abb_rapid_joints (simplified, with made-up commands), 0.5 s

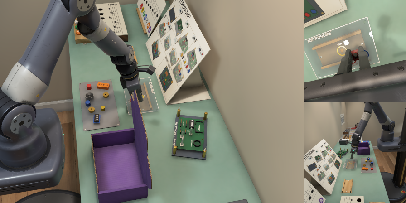R joints -36 52 94 -25 24 61, 473 253 61, 28 -1 -96, -5 -100 0, 17. Torso joints 566. Base. Camera 290 -728 1054, 16 68 -71, 98 -21 3
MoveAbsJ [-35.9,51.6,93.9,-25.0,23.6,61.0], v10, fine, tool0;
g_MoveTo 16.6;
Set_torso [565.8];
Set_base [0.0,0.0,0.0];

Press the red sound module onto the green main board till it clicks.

MoveAbsJ [-21.8,54.2,87.2,-20.3,26.1,50.1], v300, fine, tool0;
g_MoveTo 0.0;
Set_base [-0.2,0.0,0.0];
